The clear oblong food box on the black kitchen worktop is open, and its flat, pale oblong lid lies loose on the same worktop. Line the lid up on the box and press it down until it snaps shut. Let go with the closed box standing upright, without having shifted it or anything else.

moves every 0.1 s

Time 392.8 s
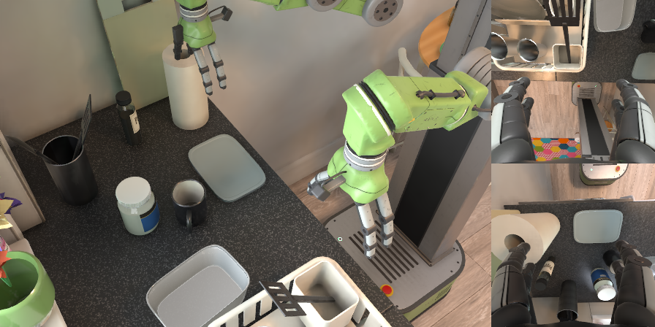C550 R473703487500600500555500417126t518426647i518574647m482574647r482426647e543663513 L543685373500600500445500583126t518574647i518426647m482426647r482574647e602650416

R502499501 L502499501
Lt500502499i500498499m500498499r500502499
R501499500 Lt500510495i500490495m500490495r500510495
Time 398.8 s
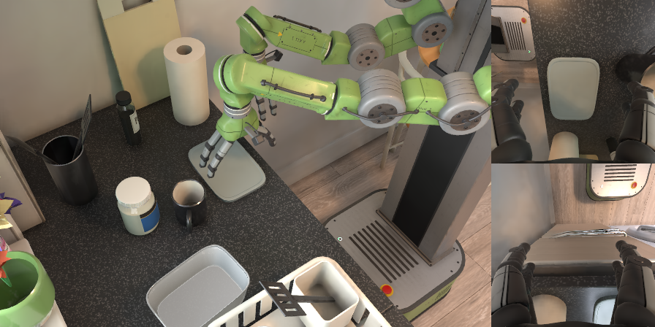C550 R505762523500600500555500417126t518426647i518574647m482574647r482426647e579721530 L495740452500600500417500445126t518587639i518413638m482413638r482587639e571693451

L502510500
L502521499
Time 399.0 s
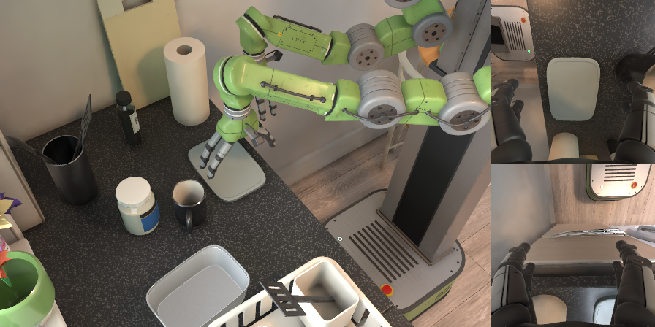C550 R505762523500600500555500417126t518426647i518574647m482574647r482426647e579721530 L495742452500600500417500445126t518587639i518413638m482413638r482587639e572694451

R501499500 L502531499501499500500
L502537500501499500500
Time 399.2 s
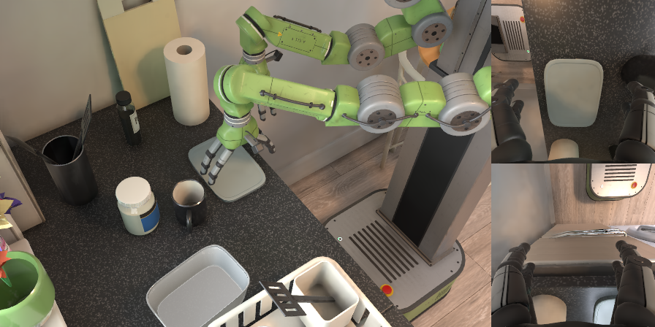C550 R505762523500600500555500417126t518426647i518574647m482574647r482426647e579721530 L495749452500600500417500444126t518587639i518413638m482413638r482587639e572698451

L502537500
L502532499t500496503i500502502m500502502r500496503
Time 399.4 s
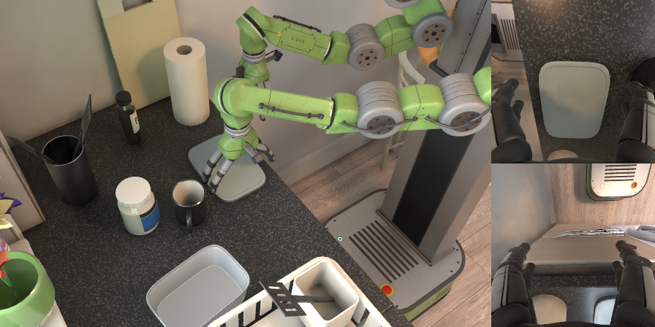C550 R505762523500600500555500417126t518426647i518574647m482574647r482426647e579721530 L495758452501600500417501444126t518587639i518413638m482413638r482587639e572702451

L502524499t500495502i500503501m500503501r500496502
L502517500t500490505i500512506m500512506r500487506
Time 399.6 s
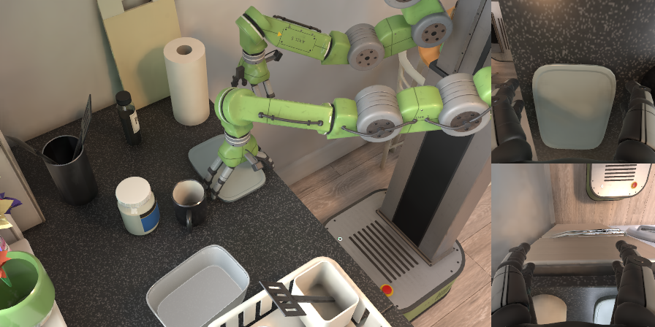C550 R505762523500600500555500417126t518426647i518574647m482574647r482426647e579721530 L496763452501600500417501444126t518585641i518414639m482414639r482585640e573704450

L502508500t500498500i500502501m500502501r500497501
Lt500495502i500508504m500508504r500491504
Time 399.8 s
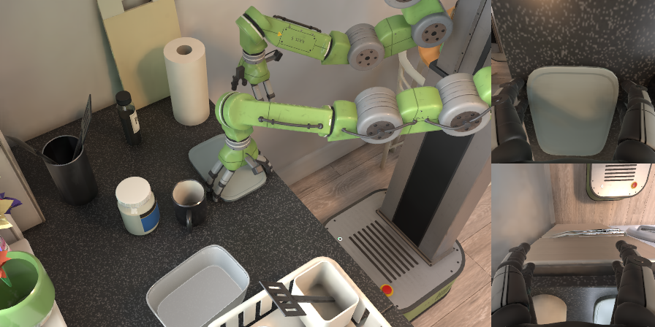C550 R505762523500600500555500417126t518426647i518574647m482574647r482426647e579721530 L495765452500600500417500444126t518580642i518420642m482419642r482580642e573705451

L502500500t500493503i500511504m500512505r500487505
Lt500489504i500516506m500517506r500482506
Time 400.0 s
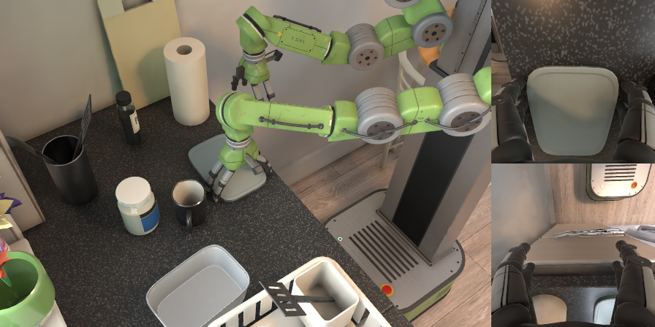C550 R505762523500600500555500417126t518426647i518574647m482574647r482426647e579721530 L495765452500600500417500444126t518578643i518423643m482420642r482579643e573705451

Lt500481506i500528507m500531508r500468508
Lt500476506i500537506m500541508r500458508
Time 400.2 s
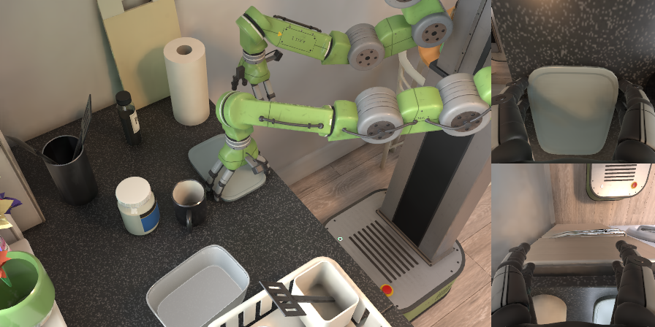C550 R505762523500600500555500417126t518426647i518574647m482574647r482426647e579721530 L495765452500600500417500444126t518573645i518427645m482421643r482578643e573705451

Lt500478505i500536505m500541507r500457507
Lr500456508
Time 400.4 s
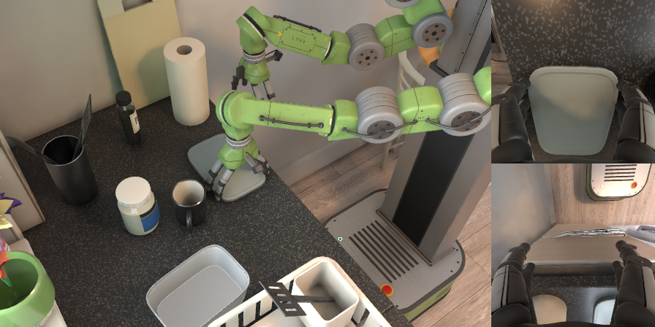C550 R505762523500600500555500417126t518426647i518574647m482574647r482426647e579721530 L495765452500600500417500444126t519572646i518429646m482422643r482578643e573705451

Lm500541507
Lm500540507
L502501499t500487503i500524505m500530507r500468508
L502492499t500492502i500517504m500523506r500475507
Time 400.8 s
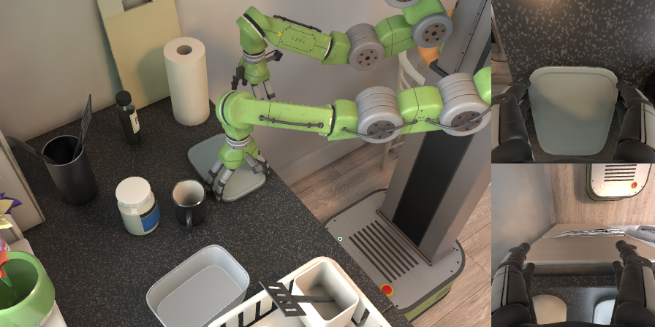C550 R505762523500600500555500417126t518426647i518574647m482574647r482426647e579721530 L495765452500600500417500444126t519572646i518429646m482422643r482578643e573705451

L502481499500499500500t500496501i500511503m500517505r500480506
L502469498500498500500t500498500i500507502m500513504r500484505
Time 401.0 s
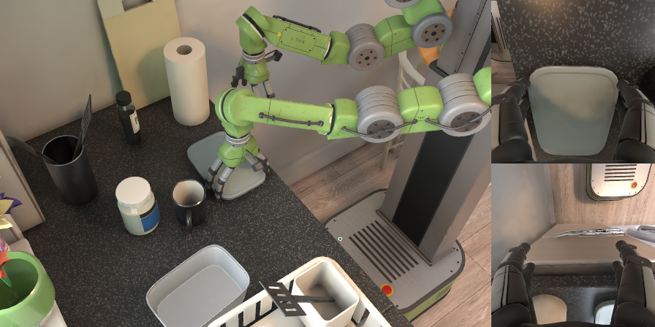C550 R505762523500600500555500417126t518426647i518574647m482574647r482426647e579721530 L495761452500600500417500444126t519572645i518429646m482422643r482579643e573704451

L503462497500497500500t499500500i500504501m500510504r500487505
L502456496500496500500t500493502i500514504m500520506r500476507
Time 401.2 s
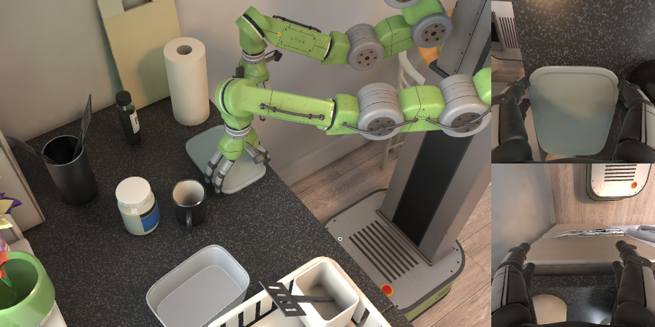C550 R505762523500600500555500417126t518426647i518574647m482574647r482426647e579721530 L495753452500600500419500442126t519573645i518428645m482422643r482579643e573701450

L502454494500494499500t500486504i500524505m500530507r500466508
L502455488500489499500t500484504i500527505m500532507r500464508
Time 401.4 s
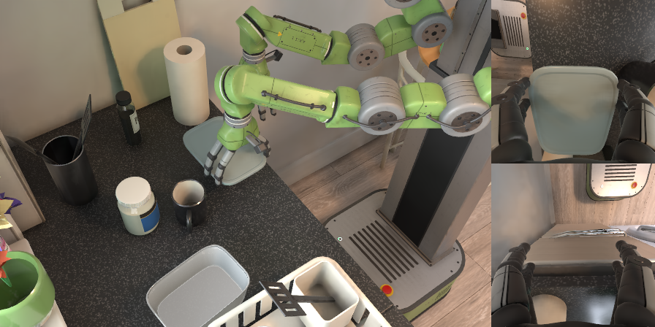C550 R505762523500600500555500417126t518426647i518574647m482574647r482426647e579721530 L496743450500600500421500438126t519572645i518429646m482422643r482579643e572696450

L503460481500483499500m500533507r500463508
L503471475500478500500t500490503i500519505m500525507r500471508
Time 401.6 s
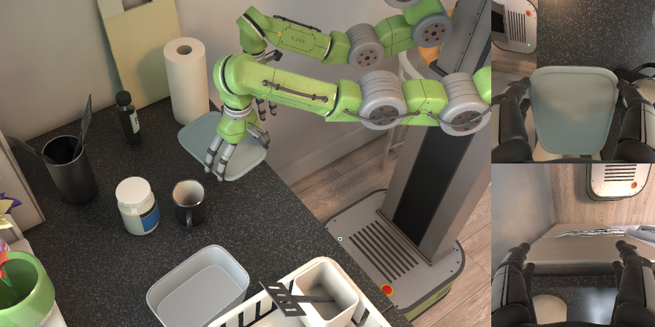C550 R505762523500600500555500417126t518426647i518574647m482574647r482426647e579721530 L496735447500600500430500429126t519572646i518429646m482423643r482579643e571691448

L503483472500476500500t500494502i500513504m500520506r500477507
L504491472500476499500t500496501i500509502m500515505r500481506
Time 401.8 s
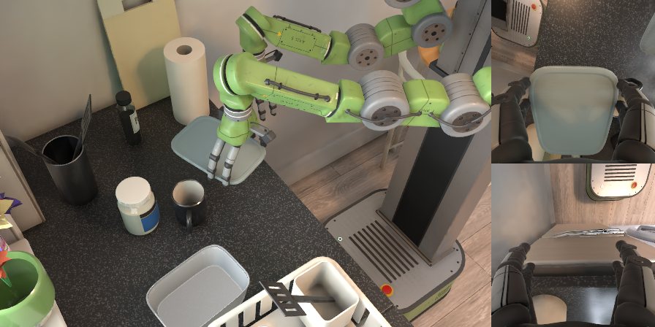C550 R505762523500600500555500417126t518426647i518574647m482574647r482426647e579721530 L496731440500600500444500417126t519572646i518429646m482422643r482579643e571689445

L504495473500476499500t499498501i500506502m500513505r500483506
L503498473500476500500t499499500i500505501m500511504r500485505
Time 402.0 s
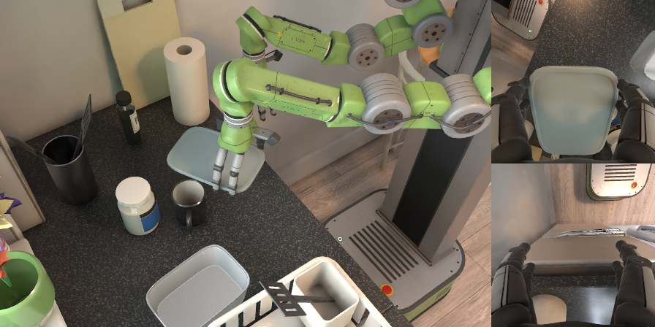C550 R505762523500600500555500417126t518426647i518574647m482574647r482426647e579721530 L497730434501600500460501408126t519573645i518428645m482422643r482579643e570688441

L504499473500476500500t500496501i500509502m500515505r500480506
L504500471499476500500t500487503i500523505m500529507r500467508
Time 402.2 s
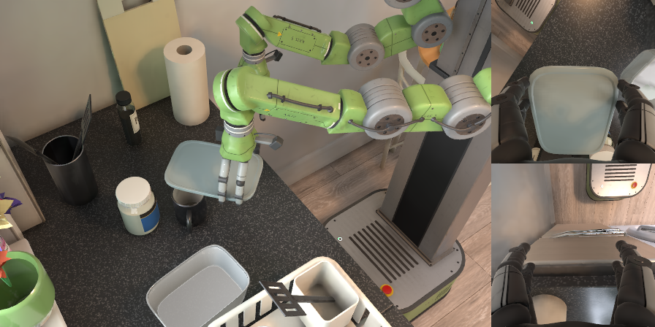C550 R505762523500600500555500417126t518426647i518574647m482574647r482426647e579721530 L497730428501600501478501402126t518573645i518428645m482422643r482579643e570689438

L504499471499476500500t500483504i500528505m500534507r500462508
L504499472500476500500t500484504
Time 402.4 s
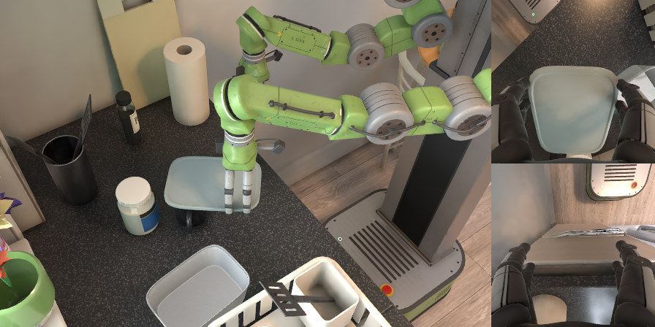C550 R505762523500600500555500417126t518426647i518574647m482574647r482426647e579721530 L497730422501600500497500400126t518572645i518429645m482422643r482578643e570689435

L504499473500476500500t500488503i500523505m500529507r500467508
L504500472500476501500t500492502i500516504m500522506r500474507
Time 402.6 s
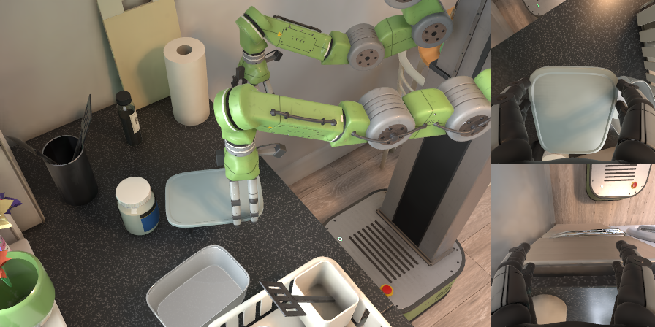C550 R505762523500600500555500417126t518426647i518574647m482574647r482426647e579721530 L498730416501600500515500401126t519572646i518429646m482422643r482579643e570689432

L504501471499476501500t500496501i500510503m500517505r500479506
L504503469499476500500t500498501i500506502m500513505r500483506
